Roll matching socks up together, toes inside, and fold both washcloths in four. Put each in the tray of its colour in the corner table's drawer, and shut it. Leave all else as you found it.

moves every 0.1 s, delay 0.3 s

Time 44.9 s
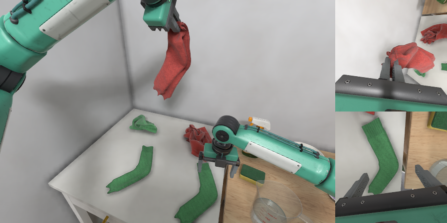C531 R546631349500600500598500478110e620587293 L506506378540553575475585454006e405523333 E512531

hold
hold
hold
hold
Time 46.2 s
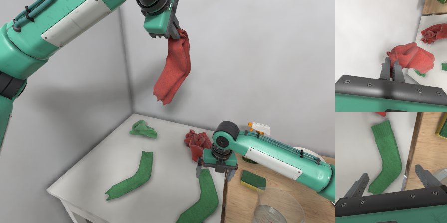C530 R543632352495600505599505491110e620587293 L506507378540553575475585454006e405523332 E512530

R487496515511479505500e502496500
R487495516513477504500e501497500
R486494517515475504500e500499500
R485492518517474503500e502498499
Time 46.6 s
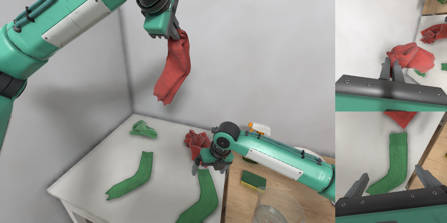C530 R539631358486598515598512518110e620587293 L506507378540553575475585454006e405523332 E512530

R484490519519473502500e501499500
R484488520521472501500e501501499
R484486520523471500500e501500499
R484483519526471499500e502498499
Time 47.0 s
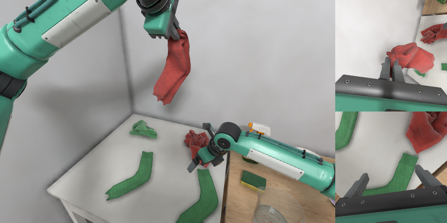C530 R533629366473592529583507555110e621585293 L506507378540553575475585454006e405523333 E512530

R484481518528471498500e502498499
R484479517530471496500e502498499
R484476516532472494500
R485475515533473493500
